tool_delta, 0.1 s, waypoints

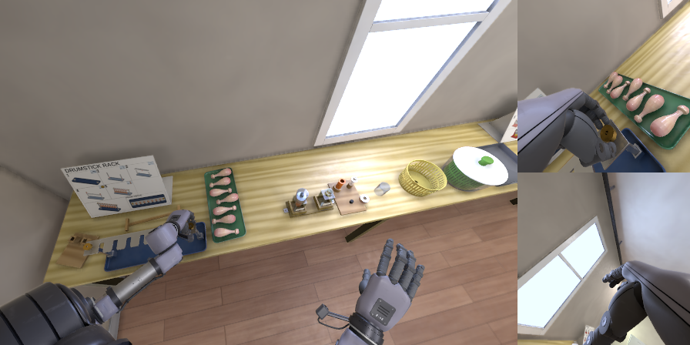R 296 524 78, 54 45 71, 25 -89 38, 96, tips 15 -12 123, 26 105 124, 5 106 125, -16 106 122, -40 102 103. L -297 844 266, 1 100 -1, 1 -1 -100, 31, tips 15 -24 124, 23 -70 125, 5 -70 126, -11 -40 66, -27 -38 59. Base. Camera 1043, 0 84 54, 100 0 0

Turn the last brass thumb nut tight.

R500500500500500500500i500500500r500500500 L500500500501499422501t500500500i500500500m500501500r500500499l500500500 B500500500
